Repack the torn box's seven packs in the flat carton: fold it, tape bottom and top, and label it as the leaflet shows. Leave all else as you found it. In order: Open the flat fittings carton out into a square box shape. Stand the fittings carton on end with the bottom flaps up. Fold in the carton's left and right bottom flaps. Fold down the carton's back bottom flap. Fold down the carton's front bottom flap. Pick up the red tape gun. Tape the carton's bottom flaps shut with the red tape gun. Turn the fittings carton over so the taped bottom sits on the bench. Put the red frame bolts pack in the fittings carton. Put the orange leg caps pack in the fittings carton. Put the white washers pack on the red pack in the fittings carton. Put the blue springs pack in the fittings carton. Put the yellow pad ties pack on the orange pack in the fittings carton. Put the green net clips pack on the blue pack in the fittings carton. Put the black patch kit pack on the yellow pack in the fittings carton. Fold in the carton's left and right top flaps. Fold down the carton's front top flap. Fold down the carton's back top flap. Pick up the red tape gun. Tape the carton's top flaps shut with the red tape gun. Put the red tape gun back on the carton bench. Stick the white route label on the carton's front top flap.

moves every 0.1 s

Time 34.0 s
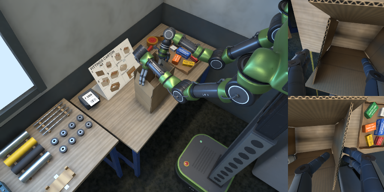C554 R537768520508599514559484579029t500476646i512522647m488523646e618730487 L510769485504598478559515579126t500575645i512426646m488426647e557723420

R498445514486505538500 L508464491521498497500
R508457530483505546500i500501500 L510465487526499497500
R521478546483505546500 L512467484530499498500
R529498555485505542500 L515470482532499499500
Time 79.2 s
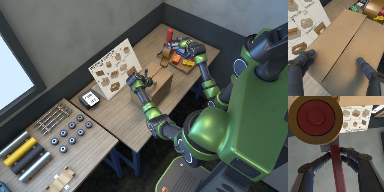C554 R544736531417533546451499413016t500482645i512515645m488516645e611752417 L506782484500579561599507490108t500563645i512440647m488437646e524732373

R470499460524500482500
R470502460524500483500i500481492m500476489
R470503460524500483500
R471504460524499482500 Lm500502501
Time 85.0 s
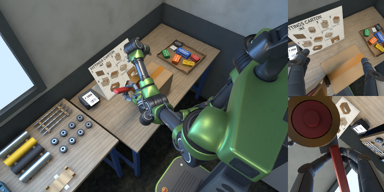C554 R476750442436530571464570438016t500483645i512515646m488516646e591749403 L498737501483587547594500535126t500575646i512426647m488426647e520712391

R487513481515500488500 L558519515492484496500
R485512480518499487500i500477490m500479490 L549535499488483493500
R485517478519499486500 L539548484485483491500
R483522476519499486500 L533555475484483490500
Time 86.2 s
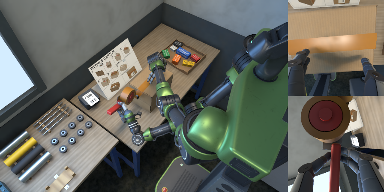C554 R465771427444516581495597478016t500483645i512517646m488514645e571740396 L526779495489599508573502568126t500575646i512426647m488426647e534715393

L503526501
L502514500
hold
hold
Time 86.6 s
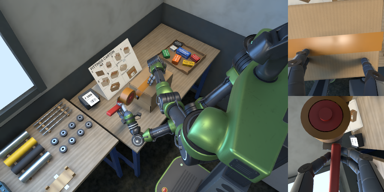C554 R465772427444516581496598479016t500483645i512517646m488514645e570740395 L526784496490599510573501568126t500574646i512426647m488424646e534712395

R501499501501501499500 Lt500501499m500502501
hold
Rt500528486i500477490m500480491 Lm500503501
hold
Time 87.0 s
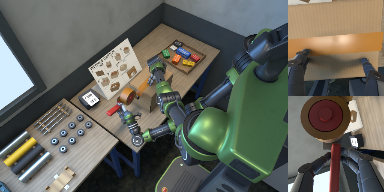C554 R465772427445516582496598479016t500483645i512517646m488514645e569739395 L526784496490599510573501568126t500574645i512426647m488424646e534712395

R501499502505499497500 Lt500502500m500504502
R502498506511499493500
R504499510514499492500 Lm500505502
R507498513 Lt500502499
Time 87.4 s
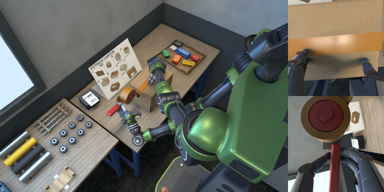C554 R465772428445512583501599486016t500483645i512517646m488514645e570740396 L526784496490599510573501568126t500575646i512426647m488425646e534712395

R508497512507499496500
R508494510 Lm500505502
R507494508502500499500 Lt500502499
R505497505 Lm500506502
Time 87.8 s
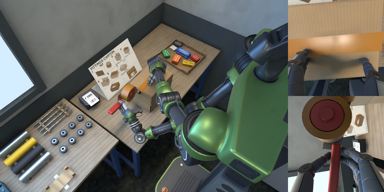C554 R467771431444510583504600491016t500483645i512518646m488514645e574742398 L526784496490599509573501569126t500575646i512426647m488425646e534712395

R504503504
R503509503i500475489m500481492
R502514502
R502517502 Lm500505502
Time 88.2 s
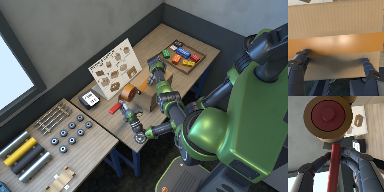C554 R467772432445509583503600491016t500483645i512518646m488513645e573742398 L526784496489599509573502568126t500576645i512426647m488426646e534711395

R502518501
R502517501
R500511496500500500500 Lt500499500
R495502487497500502500
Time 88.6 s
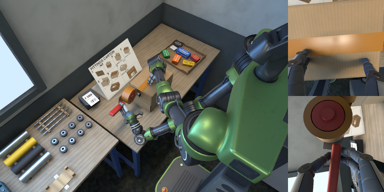C554 R467778432444509583503600491016t500483645i512518646m488513645e567738397 L526784496489599509573502568126t500576645i512426647m488426646e534711395

R492489483492500506500 L498494497m500505503
R493475485488500509500 L491471497
R498464492486500511500 L477452496501500501500t500500501
R502458496484500512500 L459440495502500501500m500501500
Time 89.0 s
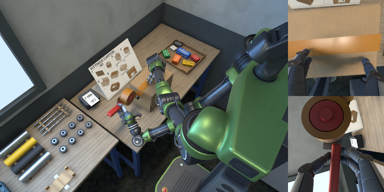C554 R465773428444514581495598479016t500483645i512518646m488514645e569739395 L524778496489599509573502568126t500576645i512426647m488430649e533714394

R509455493484500513500 L445443493503500502500m500497498
R518456486484500513500 L436446492503500502500t500499500m500496498
R528458479484500513500 L432449492503500502500
R537461475485500513500 L431450493503500502500m500498499
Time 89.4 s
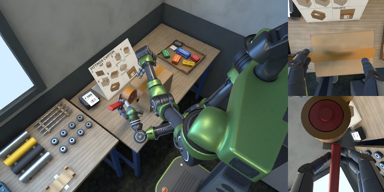C554 R468762426442521578484592463016t500483645i512518646m488514645e580745396 L508763494488599512573501568126t500575646i512426647m488428647e525713392

R543465476484500513500 L431451493503500502500
R546469480484500514500m500482493 L431450493503500502500
R547473487483500514500 L431452489503500502500
R546477494483501514500 L431454484505499503500
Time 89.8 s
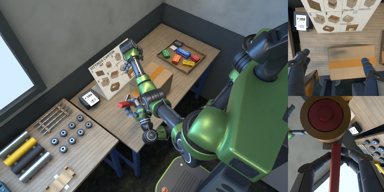C554 R480752419438526574471580447016t500483645i512518646m488514645e593749398 L486747492486598515573500568126t500575645i512426647m488426647e514705393

R545480499483501514500 L431459476507498502500
R543482502483501514500 L432463467509496502500
R543483504483500514500 L434469458511495502500
R543484505483500514500 L437475449512494502500
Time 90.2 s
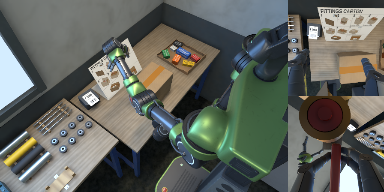C554 R496745419433531567459560431016t500483645i512518646m488514646e605752402 L461734483483596523571495570126t500575645i512426647m488426647e504705388

R543484505483500514500 L439479444514493502500
R543484506483501514500 L441482440514492501500
R543484506482501514500 L442484439515492501500
R543484506482500514500 L442485439515492501500
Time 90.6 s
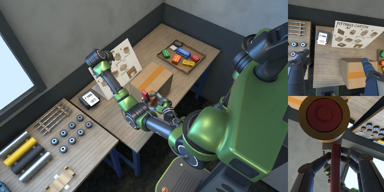C554 R509740420428533561451538422016t500483645i512517646m488515646e616752407 L442727466479591536565485574126t500575645i512426647m488426647e496714374

R543484506482500514500 L442485439515492501500
R543484506483500514500 L442485439515492501500
R536486505486501511500 L452487448513493501500
R524491504491501507500 L470492466508495501500
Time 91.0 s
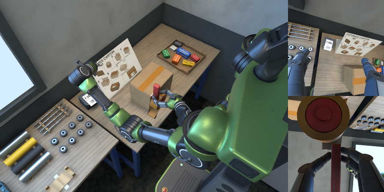C554 R520736422423534555448517416016t500483645i512517646m488515646e628751413 L426723450475585547560475576126t500575645i512426647m488426647e490719361

L487495483
R505498501
L500499499
R502499500500500500500
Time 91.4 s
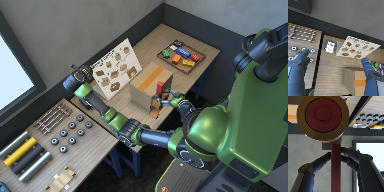C554 R524735423422534553447510416016t500483645i512517646m488515646e630751414 L420722444473582551557471577126t500575645i512426647m488426647e489720359

hold
hold
R501498498500500501500
hold
R501499499
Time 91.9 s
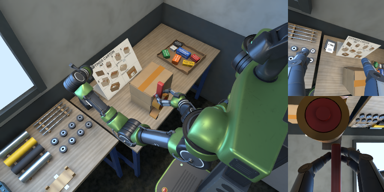C554 R524735423422533553447509416016t500483645i512517646m488515646e630751414 L420722444473582551557471577126t500575645i512426647m488426647e489720359

R501499499500500500500 L502499500
hold
L502499500
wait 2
R490504498505501494500 L520504518496503500500
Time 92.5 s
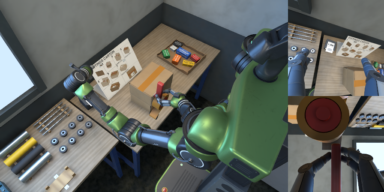C554 R524735423422534553447509416016t500483645i512517646m488515646e630751414 L420722444473582551557471577126t500575645i512426647m488426647e489720359

R478510497510501488500 L538508537491505499500
R466514495514502485500 L554512554487507499500
R462515495517501484500 L559513560485508499500
R460514494518501485500 L560513561485508499500
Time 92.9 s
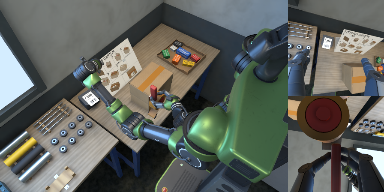C554 R516739422428537559447526419016t500483645i512517646m488515646e621752409 L433725457477588543562479576126t500575645i512426647m488426647e493717368

R460513493519500486500 L561513560485508499500
R460512492519500486500 L562513558485508499500
R460512492519499486500 L563515556485508500500
R460512492518499486500i500475488 L565519552486507499500
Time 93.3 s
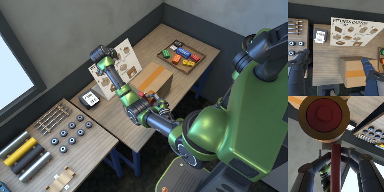C554 R504743420433535565452547426016t500483645i512518646m488515646e609752404 L449730474481593531567489573126t500575645i512426647m488426647e500709382

R460513493518500486500 L567523547488506499500
R459514494519500486500 L569529538490505499500
R459515496519500485500 L570534530492504499500
R458517499519499485500 L571540520494503498500
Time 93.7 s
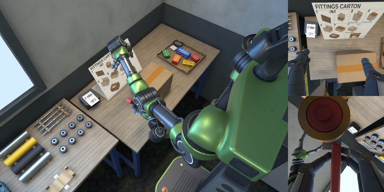C554 R490748419439531573462569439016t500483645i512518646m488515646e597750399 L472739490484597518572499569126t500575645i512426647m488426647e509703392

R458516505518499486500 L571544512495501498500
R464506514514499489500 L571546507497500498500
R471493523510500492500 L571546505497500498500
R478482529506500495500 L571547504497500498500
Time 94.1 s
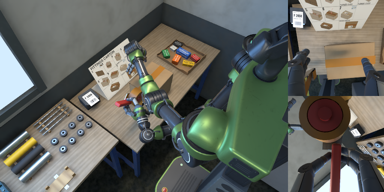C554 R479752421442526577471582450016t500483645i512518646m488515646e587748397 L491751493486598514573501568126t500575645i512426647m488426647e520709393

R482478533505500496500 L571548504497500498500
R489478535 L571549504497500498500
R497481537 L568549504
R508487537 L555549503498500498500
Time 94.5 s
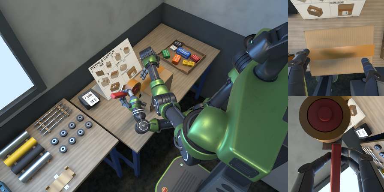C554 R473746432443525578474585454016t500483645i512518646m488515646e585747399 L513767495488599510573502568126t500575645i512426647m488426647e530713393

R518491537 L540548501
R524495536500500501500 L523541500
R526497534 L512533499
R522502527500500501500 L505521498
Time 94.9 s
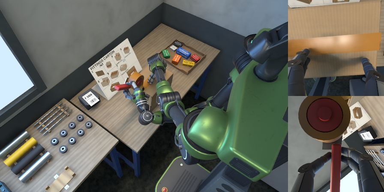C554 R478743445442526578474584453016t500483645i512518646m488515646e592749403 L526783496489599508573502568126t500575645i512426647m488426647e534712395

R516506518499500501500 L502510498
R509509508494500505500
R502510501489500509500
R497508496488500509500 Lt500501500m500502501
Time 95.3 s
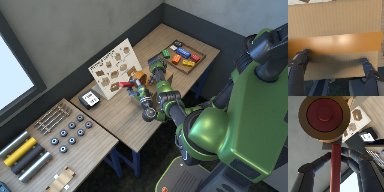C554 R482745449442527577472582450016t500483645i512518646m488515646e596750405 L527784496490599510573501568126t500574646i512426647m488425646e534711396

R494505492491500507500
R493504490496500503500
R492504488499500500500t500526487m500478491 Lm500503502
R490505486502501498500
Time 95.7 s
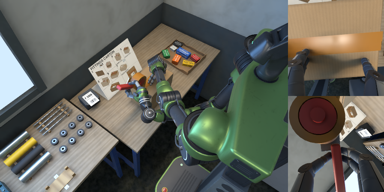C554 R480747447439529574466575443015t500484644i512517646m488517647e594750404 L527784496490599510573501568126t500574646i512426647m488424646e534711396

R487508482505501496500 Lt500502500m500504502
R481514475514500489500 Lt500502499
R476523468523500482500
R472533463529500477500
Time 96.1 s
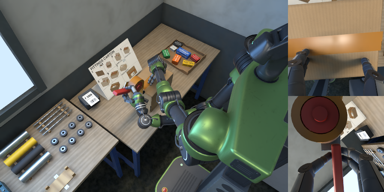C554 R475751440443525578474584453016t500484645i512518646m488515647e587748402 L527784496490599509573501568126t500575646i512426647m488425646e534711396

R470541461531500476500 Lt500502499
R474546466529499478500 Lm500505501
R481548474525499481500
R490540484518499486500
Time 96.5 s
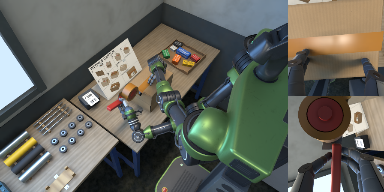C554 R466765429448512584495598483016t500484645i512518646m488515646e572741397 L526784496490599509573501568126t500575645i512426647m488425646e534711396

R496525492
Lm500505502
hold
hold
